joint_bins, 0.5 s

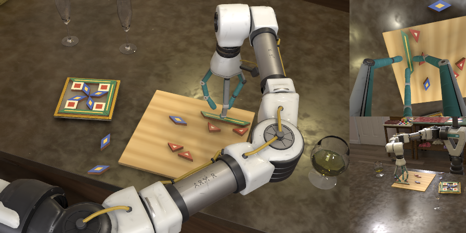R joints 103 42 -83 69 -92 99 63, 684 -245 874, 0 1 -100, -81 58 0, 31, tips 0 -23 200, 19 11 199, -19 11 199. Torso joints 211. Base. Camera -238 -502 1820, 64 28 -72, 40 -92 0

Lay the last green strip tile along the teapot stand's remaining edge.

126 130 129 127 126 126 177 46 128 128 128 128 128 128 128 128 128 128 128 128 128
